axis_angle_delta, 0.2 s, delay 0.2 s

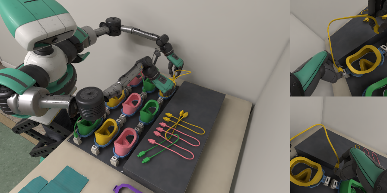R 591 170 54, 8 26 -96, 96 -29 0, 4, tips 15 32 124, 16 58 126, 7 45 63, -10 42 56, -22 42 51. L 603 360 29, -1 -4 -100, -96 28 0, 4, tips 14 -33 124, 16 -59 126, 7 -45 63, -10 -43 56, -22 -42 52. Base. Camera 669 -615 740, -18 72 -67, 97 25 0

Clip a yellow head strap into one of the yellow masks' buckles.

right position: -3.5 1.1 -2.1; rotation: -0.44 0.46 -0.77 0.8; gripper: 0.0; thumb: 0.1 1.2 -0.3; index: 0.2 -1.2 -0.4; middle: 0.0 -0.1 0.0; ring: 0.0 0.0 0.0; little: 0.0 0.0 0.0
left position: 0.4 1.0 0.3; rotation: -0.98 0.20 0.01 7.7; gripper: 0.0; thumb: 0.2 -1.2 -0.4; index: 0.2 1.4 -0.5; middle: 0.0 0.0 0.0; ring: 0.0 0.1 0.0; little: 0.0 0.0 0.0
base: 0.0 0.0 0.0
